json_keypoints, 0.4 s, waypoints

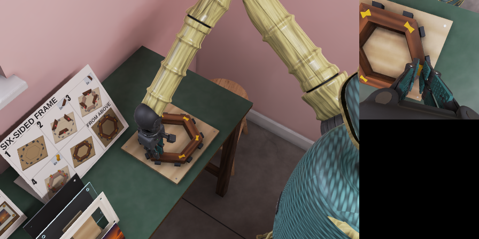R 639 -167 62, -1 -8 -100, 27 96 -8, 13. Base. Camera 291 537 1314, 20 -56 -81, -94 -34 0
{"arm": {"points": [640.6, -156.7, 182.0, 634.6, -182.2, 63.8, 643.3, -151.0, 61.1]}, "base": [0.0, 0.0, 0.000]}

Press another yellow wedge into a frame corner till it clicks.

{"arm": {"points": [640.2, -157.1, 177.7, 635.7, -176.5, 58.9, 641.2, -157.3, 57.3]}, "base": [-0.1, 0.0, 0.000]}
